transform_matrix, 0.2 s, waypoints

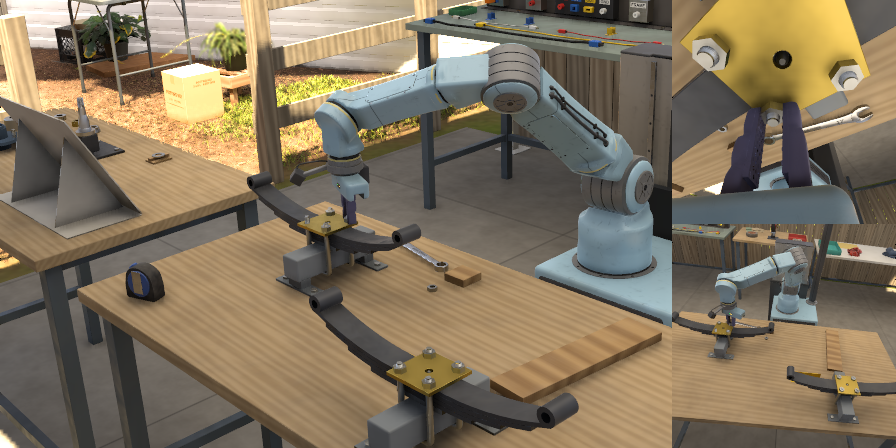R 517 -286 123, 0 0 -100, -38 -93 0, 16. Camera 1645 1115 824, -57 -73 -37, -77 64 -7
matrix: 0.925 -0.380 0.001 0.517 -0.380 -0.925 -0.002 -0.286 0.001 0.001 -1.000 0.123; gripper: 0.016

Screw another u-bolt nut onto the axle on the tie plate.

matrix: 0.685 -0.728 0.008 0.516 -0.728 -0.685 0.001 -0.283 0.004 -0.006 -1.000 0.121; gripper: 0.006
